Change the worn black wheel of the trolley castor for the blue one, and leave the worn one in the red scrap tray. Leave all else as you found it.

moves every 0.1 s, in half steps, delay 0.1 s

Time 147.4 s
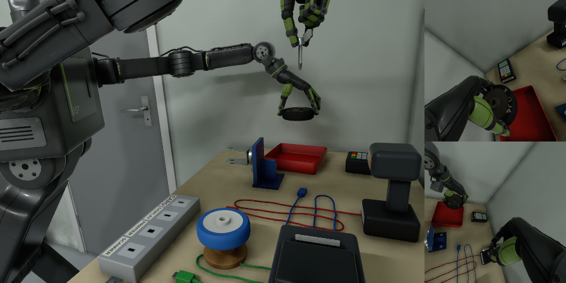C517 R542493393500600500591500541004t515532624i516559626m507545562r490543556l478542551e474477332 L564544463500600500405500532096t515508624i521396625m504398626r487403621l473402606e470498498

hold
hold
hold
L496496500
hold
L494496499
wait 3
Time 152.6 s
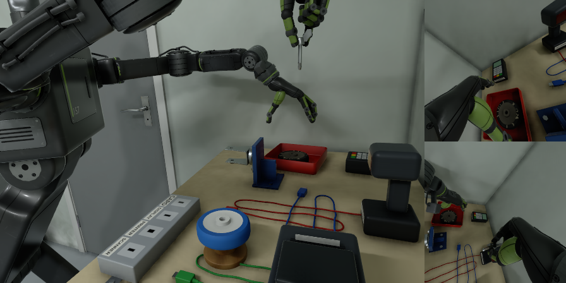C517 R542493393500600500591500541004t515532624i516559626m507545562r490543556l478542551e474477333 L554547449501600500403501524096t515520619i521390623m504386621r487385617l473391599e468497502

L437498407500524502500i500496497l499497498
L439498408500524502500i500496497e508494479
L437500407500524500500i500496497e513494471
L438498410500524500500i500496497e511496471
L437500409500524500500i501496497
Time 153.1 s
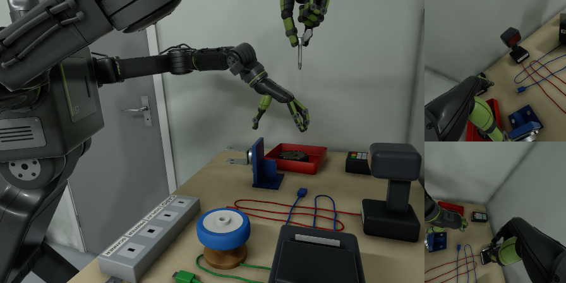C517 R542493393500600500591500541004t515532624i516559626m507545562r490543556l478542551e474477332 L538547425500600500410500544096t515520619i521390622m504386621r487385617l472388597e469496498

L437500407500524500500i501496497
L439498408498522500500i501496497
L438498410498522500500i500496497
L437498409500524500500i500496497e513500445
L437498409500524500500i500496497e512496441
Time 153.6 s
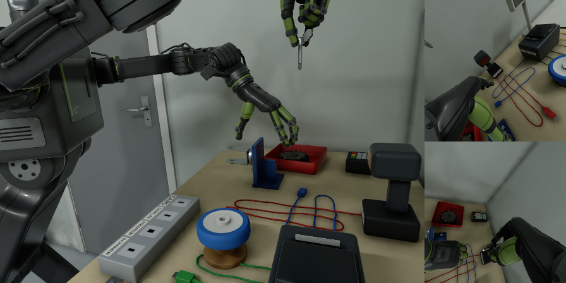C517 R542493393500600500591500541004t515532624i516559626m507545562r490543556l478542551e474477332 L522547400501600500422501563096t515520619i521390622m504386621r487385617l471388597e473496487

L438498410500524500500i500496497e510500437
L438500410500524500500i500496497e506502436
L438498410498522500500i500496497
L438500412498522500500i500496497
L440494414498522500500i500496497
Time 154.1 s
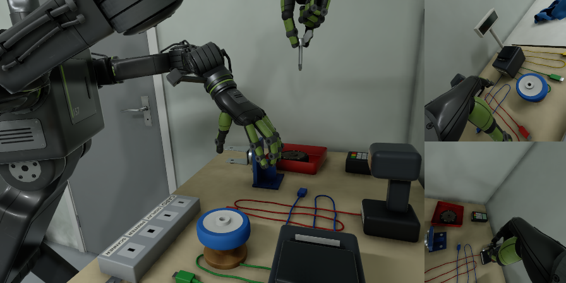C517 R542493393500600500591500540004t515532624i516559626m507545562r490543556l478542551e474478333 L505548375500600500438500578096t515520619i521390622m504386621r487385617l471388597e475496470

L443498422500522500500i500496497
L457498442500516500500i501496497
L471500463500510500500i501496497
L487498487i501496497
Li500496497
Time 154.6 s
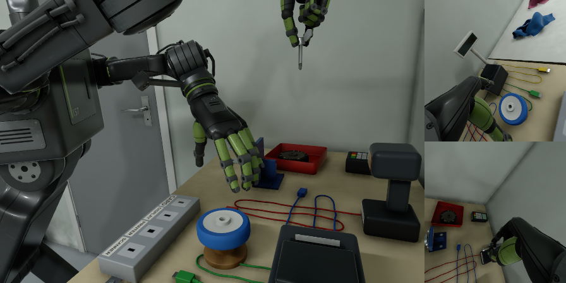C517 R542493393500600500591500541004t515532624i516559626m507545562r490543556l478542551e474477333 L493548357500600500451500587096t515520619i521390622m504386621r487385617l471388597e474497455

L500496504498500500500i500496497
L498498502i500496497
Li500496498
Li500496498
Li500497498
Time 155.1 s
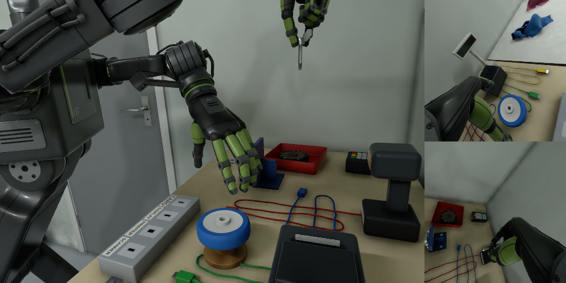C517 R542493393500600500591500541004t515532624i516559626m507545562r490543556l478542551e474477333 L493548356500600500452500588096t515520619i521390622m504386621r487385617l471388597e474498455

Li500497498
Li500497498
Li500496497
Li500496497
Li500496497
Rt501515495i502487495 L498498504i501496497
L500498504i501496497
L500498504i501496497
Li500496497
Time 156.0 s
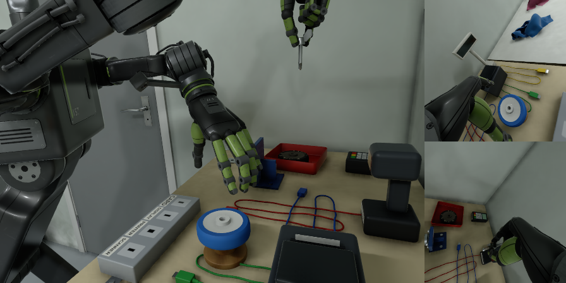C517 R542493393500600500591500541004t515532624i516559626m507545562r490543556l478542551e474477333 L493548356500600500452500588096t515520619i521390623m504386621r487385617l471388597e474498455

Li500496497
Li500496497
L498504502i500496497
L498514502i500496497
L500532500i500496497
L500552498i500496497e499546494
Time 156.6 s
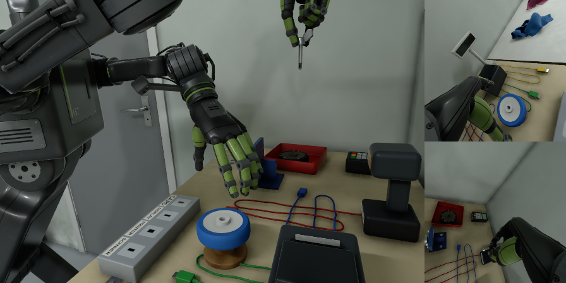C517 R542493393500600500591500541004t515533624i516559626m507545562r490543556l478542551e474477333 L493550356500600500452500588096t515520619i521390623m504386621r487385617l471388597e474499455

L502566498i500496497e497562492
L500570498i500496497e495562491
L500560498i501496497e491562493
L498554500i501496497e490554495
L498538502i501496497e492536497
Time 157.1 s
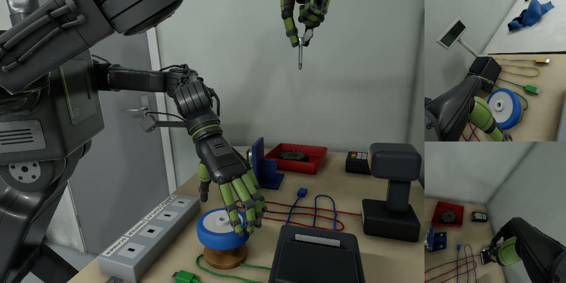C517 R542492393500600500591500541004t515533624i516559626m507545562r490543556l478542551e474477333 L494567355500600500452500588096t515520619i521390622m504386621r487385617l471388597e473513453

L498526504i500496497
L498512502i500496497
Li500496497
Li500496497
Lt500495503i500506502m500507503r500505503l501510507
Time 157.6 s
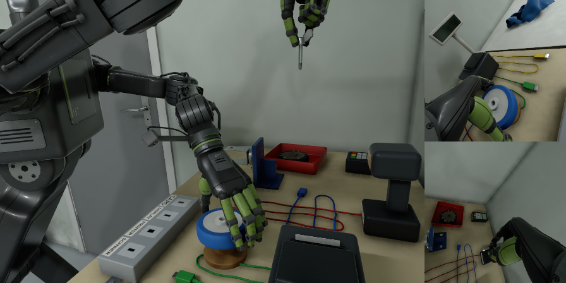C517 R542493393500600500591500541004t515533624i516559626m507545562r490543556l478542551e474477333 L494573355500600500452500588096t515520619i521390622m504386621r487385617l471388597e472518453

Lt500489505i500509503m500513504r500511505l501514509
Lt500489505i500503501m500512503r500511504
Lt500498500m500510501r500510502l500503502
Lt501495501i500502501m500501501r500507501l500501501
Lt501483504i500510503m500503501
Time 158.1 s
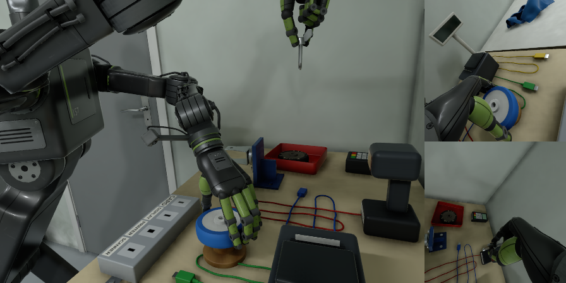C517 R542493393500600500591500541004t515533624i516559626m507545562r490543556l478542551e474477333 L494573355500600500452500588096t514515621i521396625m504400625r487399621l472400605e472518453

Lt501472504i500516503m500505501
Lt500470504i499518504m500507501
Lt501470503i499520503m500508500r500502500l500502501
Lt501472503i499521503
Lm501509500r500502500
Li499519503
hold
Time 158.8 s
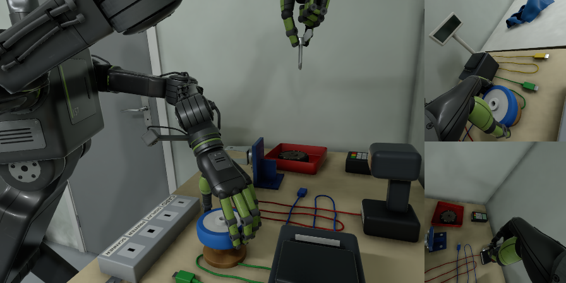C517 R542493393500600500591500541004t515533624i516559626m507545562r490543556l478542551e474477333 L494573355500600500452500588094t515510623i521400626m504401626r487403622l472403606e472518453

L498498502
L498490502
L498478502
L498456502
L496436504
L495420508500498500500
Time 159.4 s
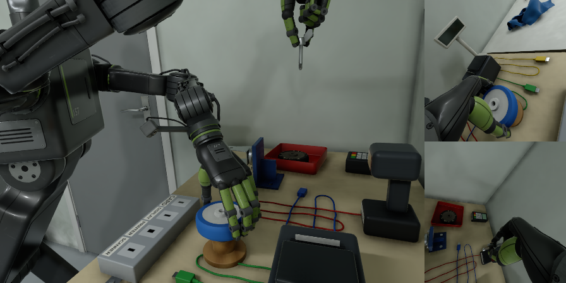C517 R542493393500600500591500541004t515533624i516559626m507545562r490543556l478542551e474477333 L494567355500600500452500588094t515510623i521400626m504401626r487404622l472403606e472516453

L497416514500494500500
L497436530500486500500e508464521
L493462548500478500500e508470541
L492480565500470500500
L491490573500464500500
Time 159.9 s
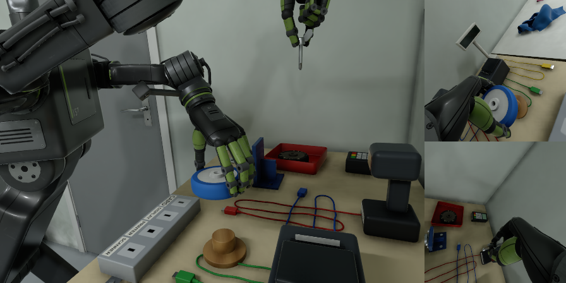C517 R542493393500600500591500541004t515533624i516559626m507545562r490543556l478542551e474477333 L493552363500600500441501581094t515510623i521400626m504401626r487404622l472403606e475507459

L493496576500464500500
L491498575502464500500
L491498575502464500500
L491496575500464500500
L491496575500464502500t500473503i499519503m500509500
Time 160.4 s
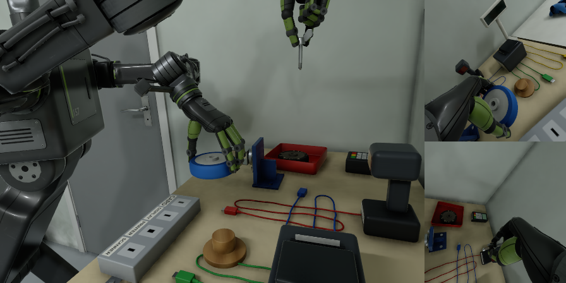C517 R542493393500600500591500541004t515533624i516559626m507545562r490543556l478542551e474477333 L491551385501600499416501554094t515510623i521400626m504401626r487404622l472403606e475506476

L490496577502464502500e494496544
L490496577502464500500e492492539
L493496576502464500500e492494541
L491498575502464500500e490500539
L490498577502464500500e488502539
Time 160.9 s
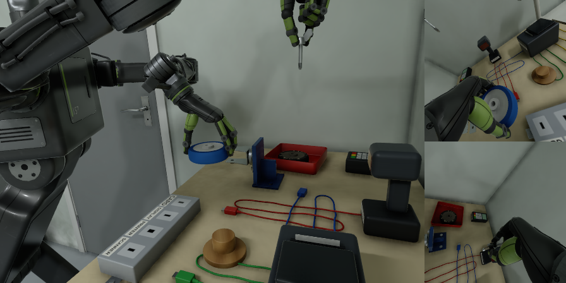C517 R542493393500600500591500541004t515533624i516559626m507545562r490543556l478542551e474477333 L490551403500600499403501525094t515510623i521400626m504401626r487404622l472403606e473505486

L491494573500464500500e488498539
L491498575500464502500e486500541
L491496575502464502500e486500543
L493494576502464500500e484486539
L491496575502462500500e484466541
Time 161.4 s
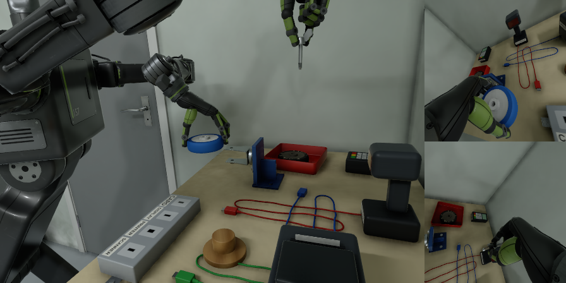C517 R542493393500600500591500541004t515533624i516559626m507545562r490543556l478542551e474477333 L488551424500600499400500492094t515510623i521400626m504401626r487404622l472403606e470505498

L491494573500464500500e480448542
L491496573500464500500e478448542
L491498573502464500500e476450538
L493496572502464500500e474456536
Rt502514495 L492496565500468500500e473474533
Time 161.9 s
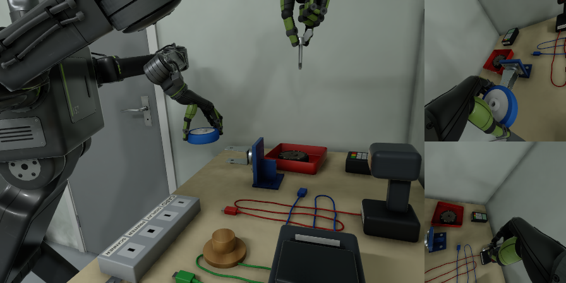C517 R542493393500600500591500541004t515533624i516559626m507545562r490543556l478542551e474477333 L486551444501600500409500459094t515510623i521400626m504401626r487404622l472403606e464494509

L493494548500478500500e479486526
L495496530502486502500e488490515
L497496514502492500500t501474503i498520503e495490506
L498498504
hold
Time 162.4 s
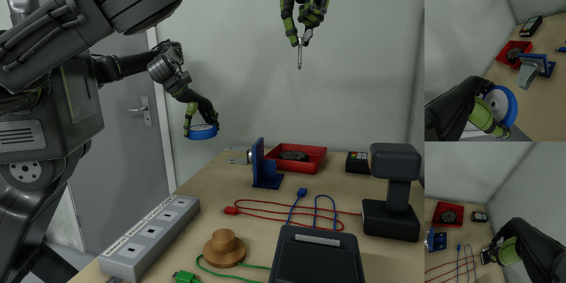C517 R542493393500600500591500541004t515533624i516559626m507545562r490543556l478542551e474477333 L485550453501600500417500444094t515510623i521400626m504401626r487404622l472403606e459489515

hold
hold
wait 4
L498498496
hold
hold
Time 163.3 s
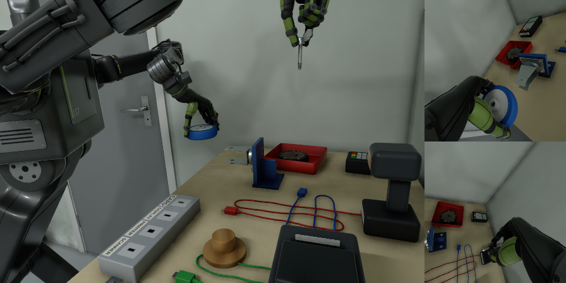C517 R542493393500600500591500541004t515533624i516559626m507545562r490543556l478542551e474477333 L486550453500600500417500445094t515510623i521400626m504401626r487404622l472403606e460489514

hold
L500508500t500475503
L502522498
L509544495500500502500
L513558493
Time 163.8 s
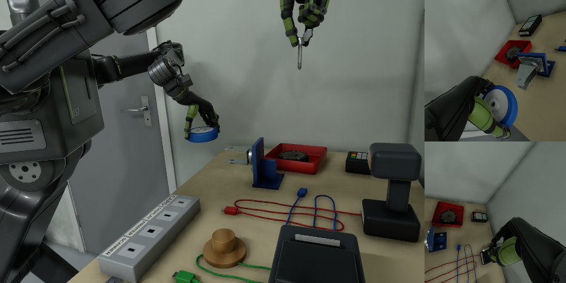C517 R542493393500600500591500541004t515533624i516559626m507545562r490543556l478542551e474477333 L486553453500600500417500445094t515510623i521400626m504401626r487404622l472403606e460491514

L517558490
L521548488
L527528487e512512483
L530512485
L532500483
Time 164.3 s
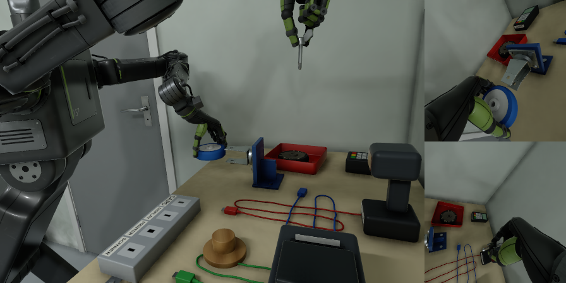C517 R542493393500600500591500541004t515533624i516559626m507545562r490543556l478542551e474478333 L492567450499600500417499445094t515510623i521400626m504401626r487404622l472403606e464499509

L530498483
L523498488500500500500
L515496491
hold
L500496500
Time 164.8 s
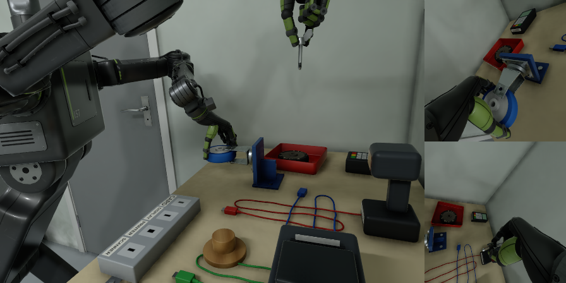C517 R542493393500600500591500541004t515533624i516559626m507545562r490543556l478542551e474478333 L499567446499600500417499445094t515510623i521400626m504401626r487404622l472403606e466499505

hold
hold
Lt500476503i499520503m501509501
hold
hold
hold
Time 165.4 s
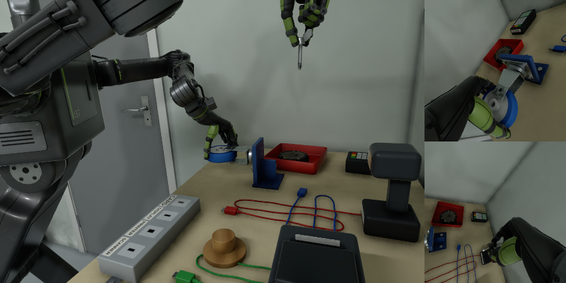C517 R542493393500600500591500541004t515533624i516559626m507545562r490543556l478542551e474478333 L500567446499600500417499445094t515510623i521400626m504402626r487404622l472403606e466499505

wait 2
L500496498502500500500
L505496494
L509496493
L509498495
L506498497
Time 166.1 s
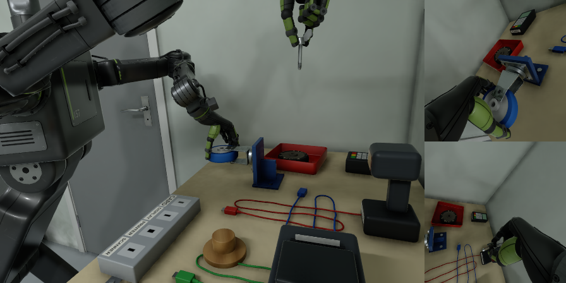C517 R542493393500600500591500541004t515533624i516559626m507545562r490543556l478542551e474478333 L501567445499600501417500445094t515510623i521400626m504402626r487404622l472403606e467499504

L504496496
hold
hold
hold
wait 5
Re500492496 L504498498
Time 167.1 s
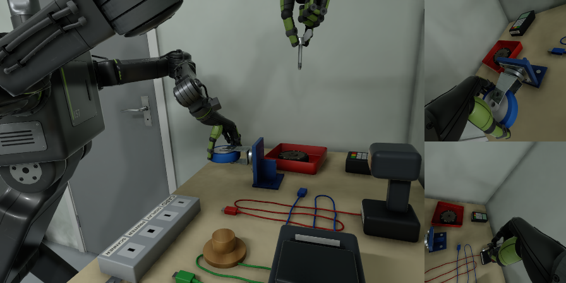C517 R542493393500600500591500541004t515533624i516559626m507545562r490543556l478542551e474478333 L502567445499600501417500445094t514510623i521400626m504402626r487404622l472403606e467499503

L511498495
L519498492
L521498490
L517496490
L511498493
